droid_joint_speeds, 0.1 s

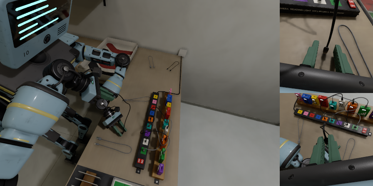R joints 138 35 -74 124 79 -82 -118, 465 -47 342, 59 36 -72, 52 -86 0, 9. L joints 112 17 -116 114 6 -66 -70, 515 -39 23, 76 -40 -52, -40 -91 11, 32. Torso joints 380. Base. Camera 633 -376 767, -9 67 -73, 97 24 9

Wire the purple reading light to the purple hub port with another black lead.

[0.00, 0.00, 0.00, 0.00, 0.00, 0.00, 0.00, 1.00, -0.01, 0.00, 0.00, -0.01, 0.00, 0.01, 0.00, 1.00, 0.000, 0.000, 0.000, 0.00]
